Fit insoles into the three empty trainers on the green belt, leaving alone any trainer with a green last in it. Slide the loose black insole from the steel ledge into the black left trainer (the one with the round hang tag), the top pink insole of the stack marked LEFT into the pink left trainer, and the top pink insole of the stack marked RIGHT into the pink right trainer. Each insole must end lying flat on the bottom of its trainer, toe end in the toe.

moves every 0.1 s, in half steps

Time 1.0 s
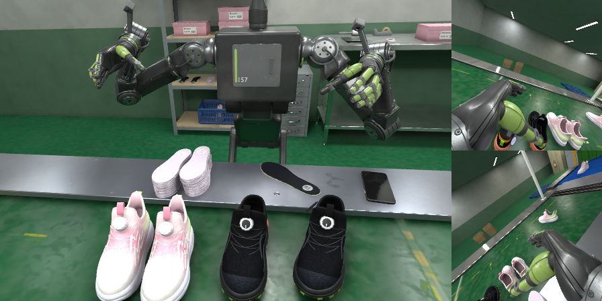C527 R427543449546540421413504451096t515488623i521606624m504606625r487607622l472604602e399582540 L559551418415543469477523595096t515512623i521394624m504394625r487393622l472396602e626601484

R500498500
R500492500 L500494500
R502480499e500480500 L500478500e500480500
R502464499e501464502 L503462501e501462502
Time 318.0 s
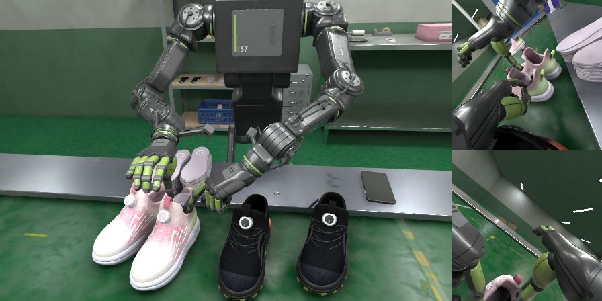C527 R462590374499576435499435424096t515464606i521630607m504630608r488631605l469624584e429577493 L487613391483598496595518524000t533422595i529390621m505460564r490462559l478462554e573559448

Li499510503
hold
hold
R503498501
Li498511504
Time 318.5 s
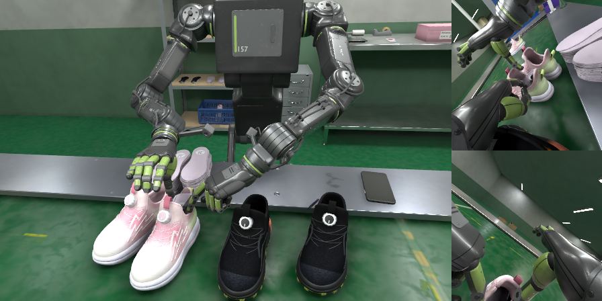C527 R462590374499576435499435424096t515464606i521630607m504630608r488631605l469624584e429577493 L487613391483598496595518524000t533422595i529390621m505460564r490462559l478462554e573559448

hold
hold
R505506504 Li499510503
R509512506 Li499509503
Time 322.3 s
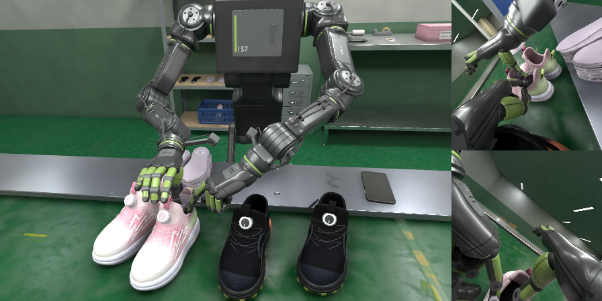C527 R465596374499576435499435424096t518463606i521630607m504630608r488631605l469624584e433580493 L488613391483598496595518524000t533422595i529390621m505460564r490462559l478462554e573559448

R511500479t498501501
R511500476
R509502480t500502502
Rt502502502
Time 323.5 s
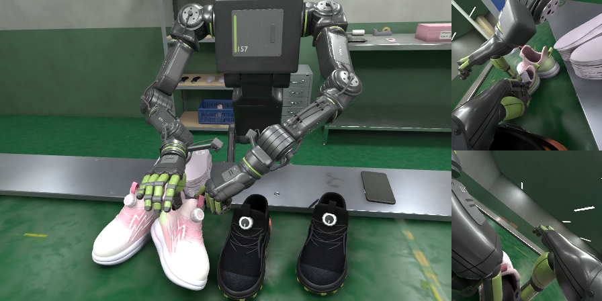C527 R467598370499576435498435424096t516463606i521630607m504630608r488631605l469624584e437580490 L488615391485599496596516524000t533422595i531396623m505460564r490462559l478462554e572560448

R502508499 L504510500i496504501
R502510499 L503510501i496500500
R501512497t501502502 L502512499
R501514497t501502502 L503512498i495501500
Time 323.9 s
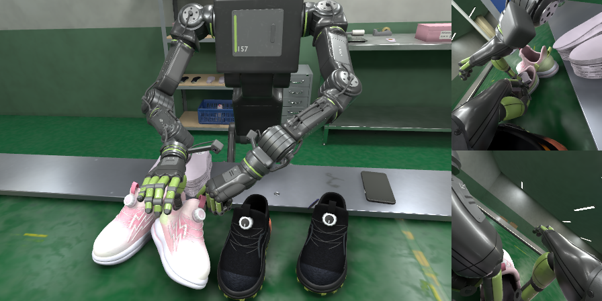C527 R467599370499576435498435424096t515464606i521630607m504630608r488631605l469624584e438580490 L488616392484599496596516523000t533422595i531395623m505460564r490462559l478462554e572560448

R501518497 L503512498i495501500
R501520497 L502512496i495500500
R500522496 Li495498499
R498500497497500499500 L501512494
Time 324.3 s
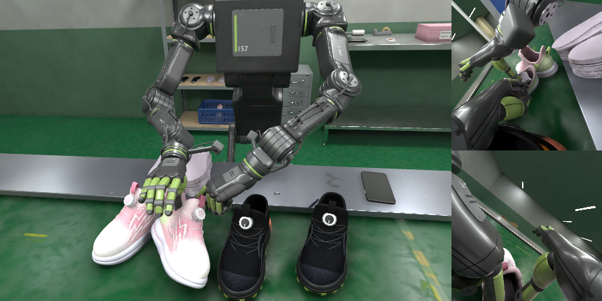C527 R467600370499577436499436423096t513464606i521630607m504630608r488631605l469624584e438580490 L488616392484599496596516523000t533422595i530393622m505460564r490462559l478462554e572560448

R498498497t504502501 L501512494i495498499
Rt504501501 Li494499500
R502502499497502499500t504501501 Li494500500
R503502501 Li493501501
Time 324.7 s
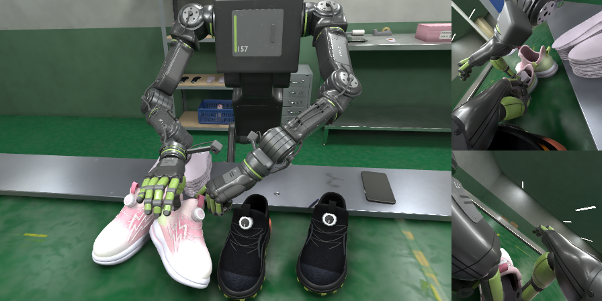C527 R467600370499577436499436423096t513464606i521630607m504630608r488631605l469624584e438580490 L488616392484599496596516522000t533422595i530390621m505460564r490462559l478462554e572560448

Rt505501501
hold
R502502499496500498500t506501501 L504508495
R502500499 L504506495
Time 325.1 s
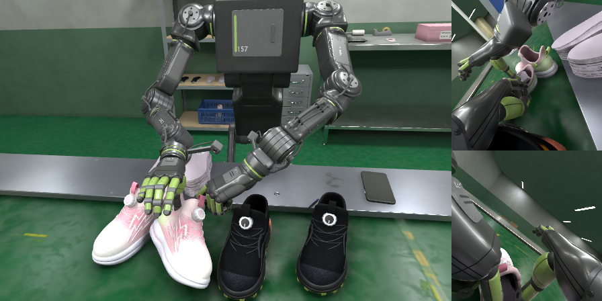C527 R467600370499576435499435424096t514464606i521630607m504630608r488631605l469624584e438580490 L488616392484599496596517522000t533422595i529391621m505460564r490462559l478462554e572560448

R499498498497502499500t505501500 L504504495i494500500
R495496496 L502500496
R493492497 L502494496
R490488499 L501490494
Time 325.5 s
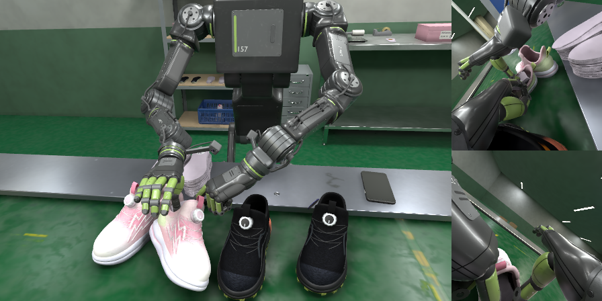C527 R465599369499576435498435424096t517465606i521630607m504630608r488631605l469624584e437580490 L488615392485599497596515523000t533422595i526390621m505460564r490462559l478462554e573560448

R489486497 L502486496i497501501
R487484499t500499500 L504482500
R486482500t499499499 L511478503i498501501
R487480499t497499499 L515474505i499500500
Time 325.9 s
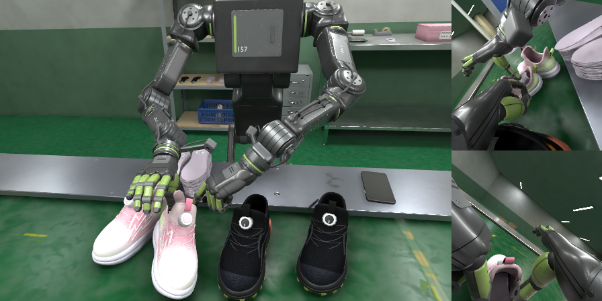C527 R462597368499575434498434425096t518465607i521630607m504630608r488631605l469624584e435579490 L489612391486599497596514524000t533422595i523390622m505460564r490462559l478462554e575558447

R490478499t497499499 L516472507i504500500
R490476499 L518470505i505500499
R492472498 L520468506i505500500
R496468500 L522468505
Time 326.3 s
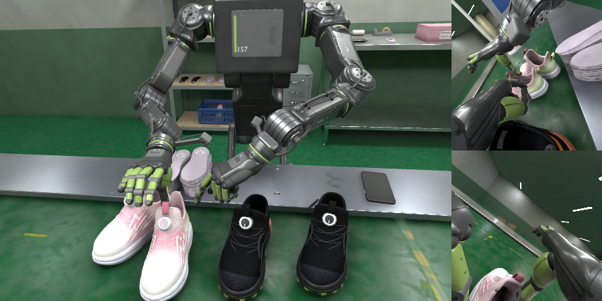C527 R460592367499575434498434425096t515464606i521630607m504630608r488631605l469624584e432576489 L493606392487599496596514524000t533422595i528390621m505460564r490462559l478462554e580557446

R499478503 L517478504i501500500
R501490502 L509490504
hold
L501498502
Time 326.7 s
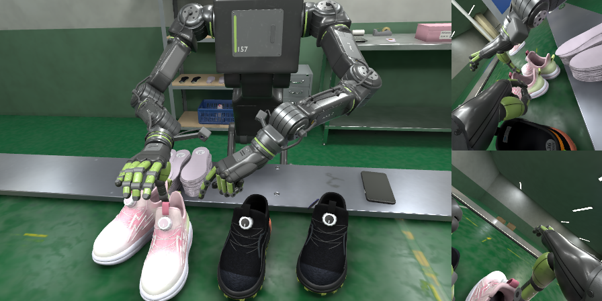C527 R460589367499575434498434425096t515464606i521630607m504630608r488631605l469624584e431575488 L495604392487599497596514524000t533422595i529390622m505460564r490462559l478462554e583556446

L501496502
R507500503503498501500 L518470503
R511504503503496501500 L541436505
R514506503503494501500 L554418506e557464493
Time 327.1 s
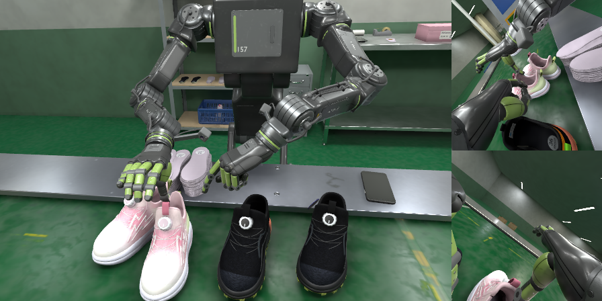C527 R460590367499576435499435424096t515464606i521630607m504630608r488631605l469624584e431574488 L497600392487599496596514524000t533422595i529390622m505460564r490462559l478462554e588554445

R517508504504494500500 L556418507e555462494
R514506503506494501500 L564434512499496503500e565476506
R514508503506494501500 L574456520498492508500e582494522
R511512503 L583468523496490509500
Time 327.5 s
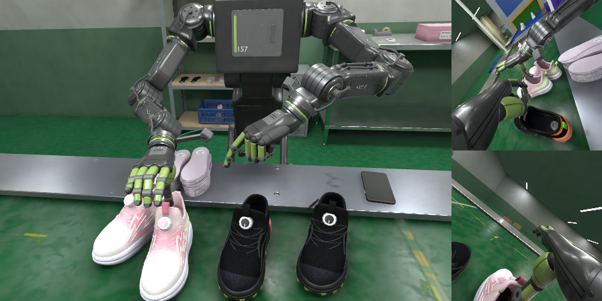C527 R464592368502579438503438421096t515464606i521630607m504630608r488631605l469624584e430573487 L512584395484599495595517527000t533422595i529390622m505460564r490462559l478462554e604548447

R507524503 L586470524496488509500
R502530503 L583468523497488511500
R498532501 L583470523497488511500
R498530501 L581470524496488509500
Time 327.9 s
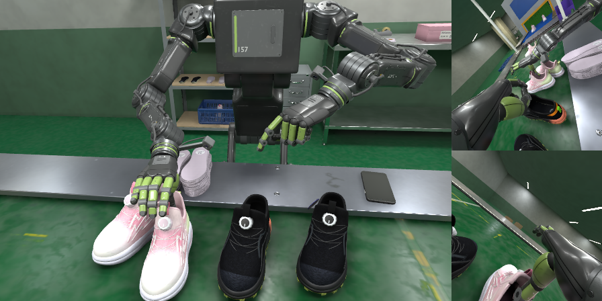C527 R464599368502579439503438421096t515464606i521630607m504630608r488631605l469624584e433575488 L531577400477597490590525535000t533422595i529390622m505460564r490462559l478462554e623548457

R499530503 L581470524496490509500
R499532503 L581468524496490509500
R499530503 L579470524496488509500
R499520503 L553480516497492507500
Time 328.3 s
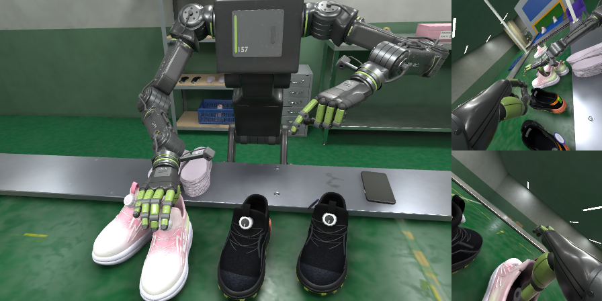C527 R464606368502579439503439421096t515464606i521630607m504630608r488631605l469624584e436579489 L548571404471594485584533542000t533422595i529390622m505460564r490462559l478462554e639544471

L519492507
hold
hold
hold
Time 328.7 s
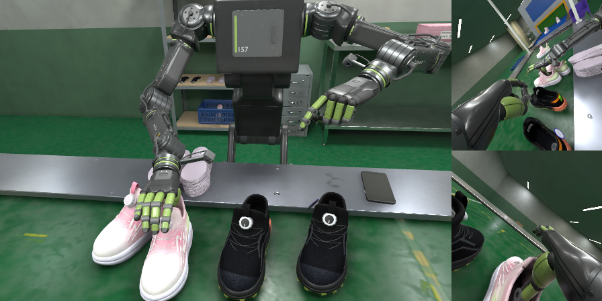C527 R464607367502579439503439421096t515464606i521630607m504630608r488631605l469624584e437579489 L551570405470594484584534543000t533422595i529390622m505460564r490462559l478462554e641543473

hold
R500496504
R499496506 L498498504
R498496504
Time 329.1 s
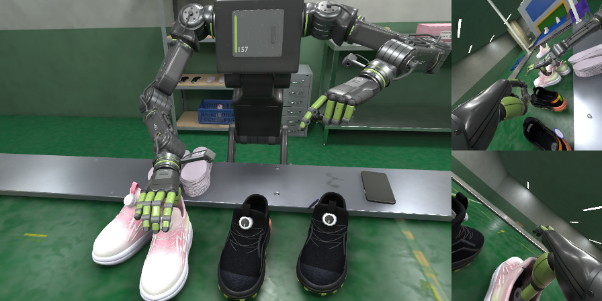C527 R465606368502579438503438421096t515464606i521630607m504630608r488631605l469624584e437579489 L551570405470594484584534543000t533422595i529390622m505460564r490462559l478462554e641543473

hold
hold
hold
R498502501
R499506503
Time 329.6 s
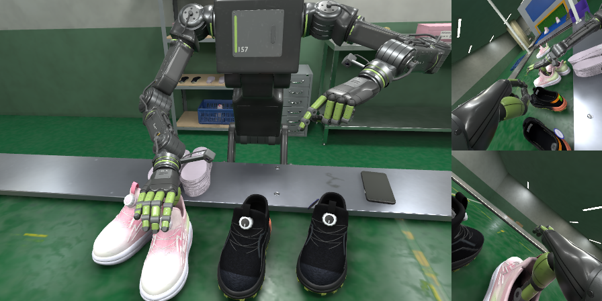C527 R464607368502579438503438421096t515464606i521630607m504630608r488631605l469624584e437579489 L551570405470594484584534543000t533422595i529390622m505460564r490462559l478462554e641543473

R499508503
R499508503
R499508503
R499510503
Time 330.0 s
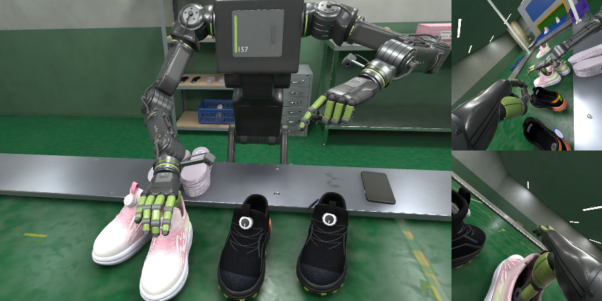C527 R464609368502579439503438421096t515464606i521630607m504630608r488631605l469624584e438580489 L551570405470594484584534543000t533422595i529390622m505460564r490462559l478462554e641543473

R499508503
R499508503
R498508501
R498508501
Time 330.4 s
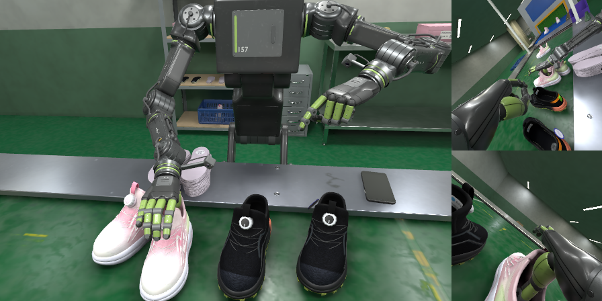C527 R464611368502579438503438421096t515464606i521630607m504630608r488631605l469624584e439581490 L551570405470594484584534543000t533422595i529390622m505460564r490462559l478462554e641543473

R499510503
R499512503
R499516503
R498520504
